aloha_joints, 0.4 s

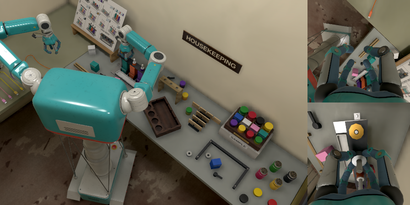R joints 80 28 -63 73 80 -94 138, 532 -90 147, 0 1 -100, 19 -98 0, 25, tips 0 -18 121, 20 0 122, 0 20 122, -18 0 122. L joints 103 88 -88 123 -69 84 106, 370 322 270, -1 -1 -100, 60 80 -2, 35, tips 0 24 123, 24 0 123, 0 -24 123, -24 0 123. Torso joints 430. Base. Camera -728 -468 1545, 55 8 -83, 19 -98 4
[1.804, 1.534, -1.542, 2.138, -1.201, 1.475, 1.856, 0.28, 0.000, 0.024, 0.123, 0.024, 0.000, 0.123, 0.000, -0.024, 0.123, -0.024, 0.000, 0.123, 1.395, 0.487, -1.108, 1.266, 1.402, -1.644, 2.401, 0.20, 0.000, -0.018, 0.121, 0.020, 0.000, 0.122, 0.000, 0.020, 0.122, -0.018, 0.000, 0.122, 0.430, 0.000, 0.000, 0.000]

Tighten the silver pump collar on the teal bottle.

[1.805, 1.534, -1.542, 2.138, -1.200, 1.476, 1.856, 0.28, 0.000, 0.024, 0.123, 0.024, 0.000, 0.123, 0.000, -0.024, 0.123, -0.024, 0.000, 0.123, 1.393, 0.485, -1.098, 1.265, 1.396, -1.651, 2.868, 0.25, 0.000, -0.023, 0.121, 0.024, 0.000, 0.121, 0.000, 0.024, 0.122, -0.023, 0.000, 0.122, 0.429, 0.000, 0.000, 0.000]
